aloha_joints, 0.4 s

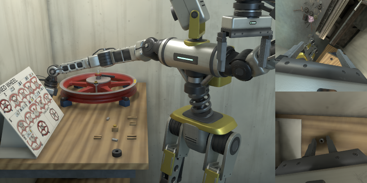R joints 25 74 -28 40 -93 58 -16, 362 -743 22, 30 -16 -94, -48 -88 0, 33. L joints 161 60 -126 95 -55 115 -85, 340 350 433, 0 0 -100, 89 -46 0, 110. Torso joints 465. Base. Camera 1047 701 616, -66 -68 -32, -72 70 -1
[2.803, 1.050, -2.193, 1.659, -0.968, 2.013, -1.491, 1.00, 0.436, 1.287, -0.483, 0.690, -1.615, 1.016, -0.272, 0.30, 0.465, 0.000, 0.000, 0.000]

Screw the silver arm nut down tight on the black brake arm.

[2.803, 1.050, -2.193, 1.659, -0.968, 2.013, -1.491, 1.00, 0.432, 1.284, -0.484, 0.689, -1.615, 1.008, -0.271, 0.30, 0.465, 0.000, 0.000, 0.000]
